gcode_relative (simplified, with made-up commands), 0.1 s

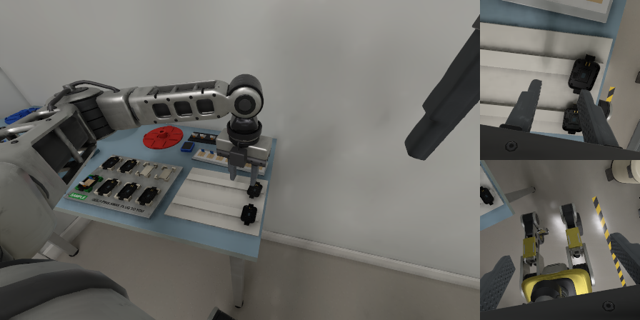R 267 -97 334, 0 0 -100, 0 -100 0, 110. L 406 162 65, 0 0 -100, 9 -100 0, 42. Base. Head 25 42. Camera 116 35 410, 67 31 -67, 42 -91 0

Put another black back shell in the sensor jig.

T2 G91 G1 X4.7 Y-9.6 Z-6.8 A0.0 B0.2 C-0.6 S42.2
